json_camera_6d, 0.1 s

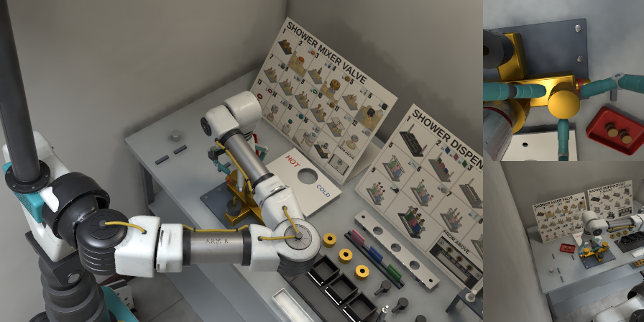R -10 58 1695, -4 61 79, -5 -79 61, 47, tips 0 -30 167, 26 15 167, -26 15 168. Camera 1417, 4 -61 -79
{"arm": {"position": [-0.010, 0.058, 1.695], "rotation": [-0.998, 0.012, -0.061, -0.047, -0.790, 0.612], "gripper": 0.047, "thumb": [0.000, -0.030, 0.167], "index": [0.026, 0.015, 0.167], "middle": [-0.026, 0.015, 0.168]}}

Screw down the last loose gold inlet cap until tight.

{"arm": {"position": [-0.011, 0.061, 1.699], "rotation": [-0.996, 0.034, -0.080, -0.076, -0.790, 0.609], "gripper": 0.047, "thumb": [0.000, -0.030, 0.167], "index": [0.026, 0.015, 0.167], "middle": [-0.026, 0.015, 0.168]}}
